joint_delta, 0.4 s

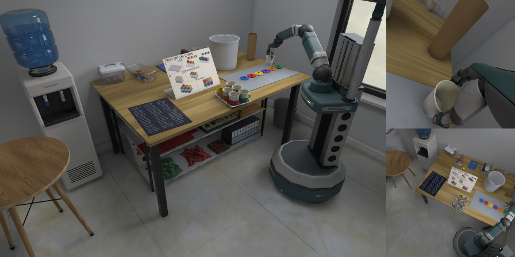R joints 80 48 68 27 1, 196 -712 831, 1 0 -100, 15 -99 0, 64, tips 15 7 124, 21 85 125, 4 86 125. Torso joints 477. Base. Camera 919 1622 1678, 0 -83 -56, -100 3 -4

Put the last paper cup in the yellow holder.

R499466469565501484t500505500i500495500m500498500 B500500500
